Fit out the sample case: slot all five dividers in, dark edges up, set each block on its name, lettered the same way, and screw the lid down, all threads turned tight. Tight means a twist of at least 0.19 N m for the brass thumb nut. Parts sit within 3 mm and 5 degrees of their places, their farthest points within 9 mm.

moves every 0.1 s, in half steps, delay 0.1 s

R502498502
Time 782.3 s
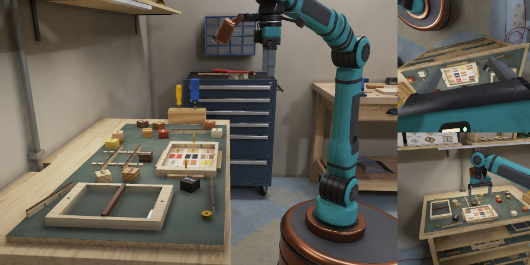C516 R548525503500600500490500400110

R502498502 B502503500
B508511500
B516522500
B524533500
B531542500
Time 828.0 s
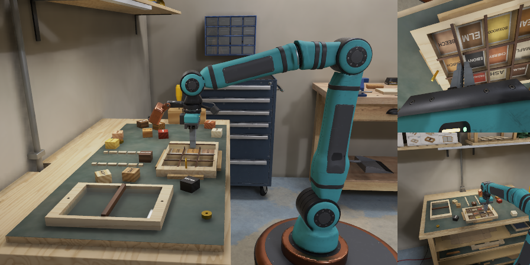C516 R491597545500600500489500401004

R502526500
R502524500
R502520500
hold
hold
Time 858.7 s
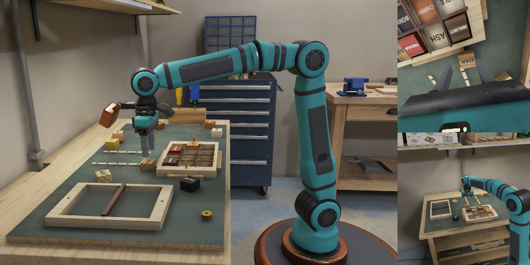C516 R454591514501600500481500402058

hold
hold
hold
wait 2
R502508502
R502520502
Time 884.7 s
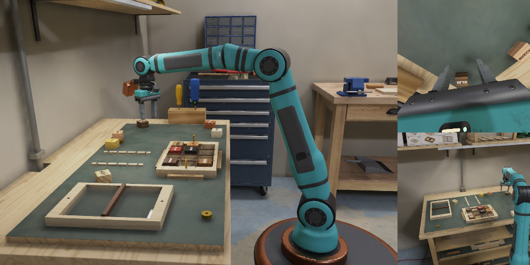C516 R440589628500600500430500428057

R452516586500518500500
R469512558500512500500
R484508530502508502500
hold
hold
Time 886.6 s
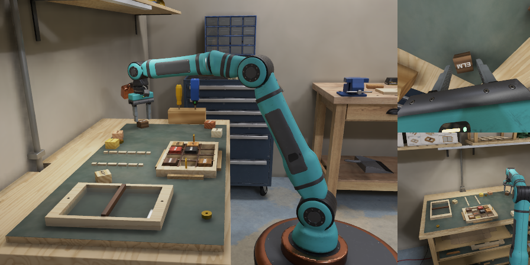C516 R432597642500600500422500437057

hold
R502500498
hold
R502498498500500500482
hold
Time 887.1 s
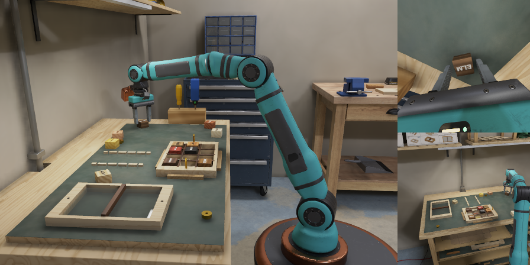C516 R432599643500600500422500437054

hold
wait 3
R502482498
R502464498
R505436493500498500500
R511416483500496500500
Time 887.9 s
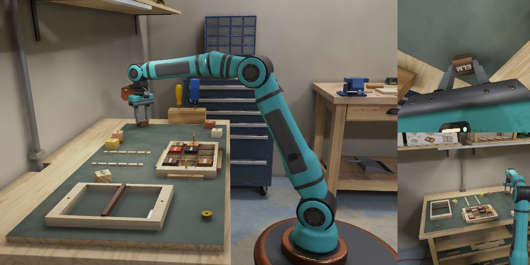C516 R432596643500600500422500437041

R527408462500492500500
R544412438500488500500
R560438414500482500500
R567466400500480500500
R572488393500478500500
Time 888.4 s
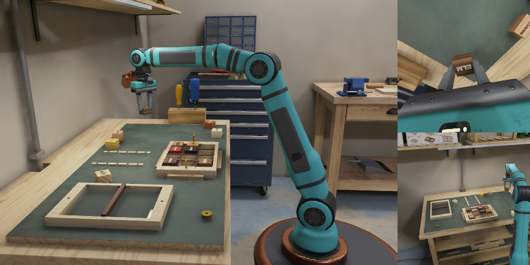C516 R438580634500600500427500432041

R574496393500478500500
R574496393500478500500
R574496393500478500500
R574496393500478500500
R574498393500478500500
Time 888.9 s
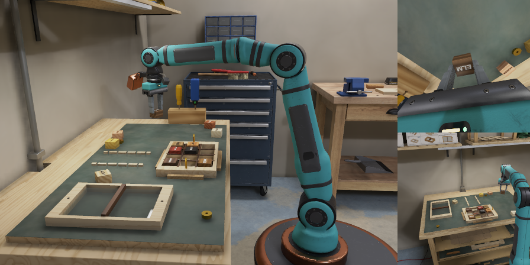C516 R455579608500600501441500420041

R574498393498478500500
R574498393498478500500
R574496393498478500500
R574496393500478500500
R574496393500478500500
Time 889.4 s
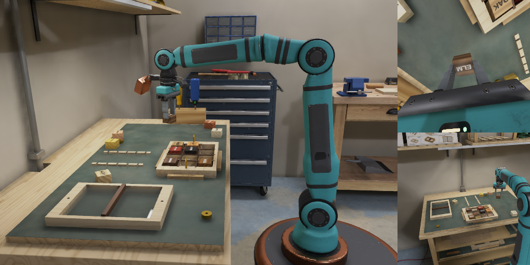C516 R469579587500600500454500411041

R574498395500478498500
R574498395498478498500
R574500395498478500500
R574506395498478500500
R574514395500478500500
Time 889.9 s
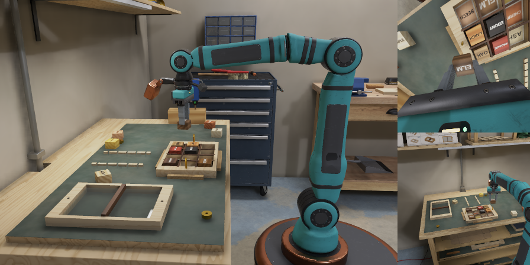C516 R487579561500600500471500404041

R572524395500478500500
R569530398498480500500
R561532412498482500500
R549528431498486498500
R530520457
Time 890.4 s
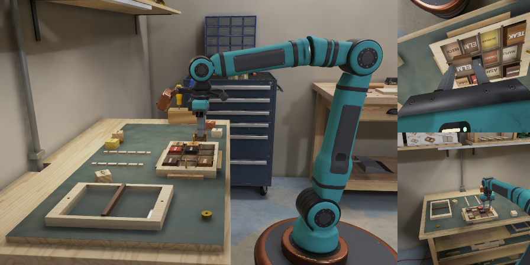C516 R501585540500600501486501401041

R516512478
hold
hold
hold
hold
hold
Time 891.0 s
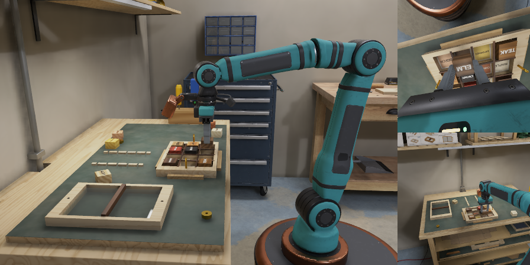C516 R504588536500600500488500401041

hold
R502498502
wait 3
R502506502500498500500
R502514502
R502526502
R502534500
